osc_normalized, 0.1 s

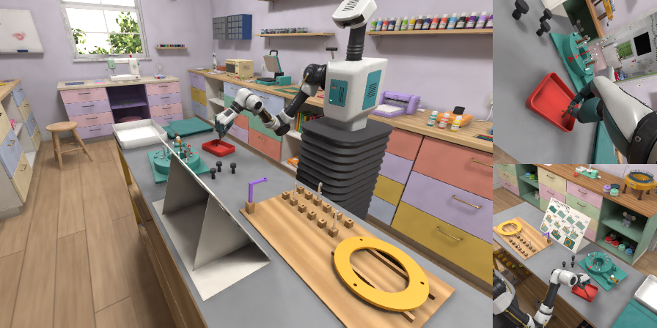R 488 -349 79, 14 -32 -94, 97 24 7, 0, tips 15 40 125, 16 55 126, 6 44 67, -10 41 59, -22 40 54. Base. Camera 1018 657 504, -50 -73 -46, -83 56 1

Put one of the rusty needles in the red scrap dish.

[-0.006, 0.035, -0.034, 0.000, 0.000, 0.000, 1.00, 0.000, 0.000, 0.000, 0.000, 0.000, 0.000, 0.000, 0.000, 0.000, 0.000, 0.000, 0.000, 0.000, 0.000, 0.000, 0.000, 0.000, 0.000]
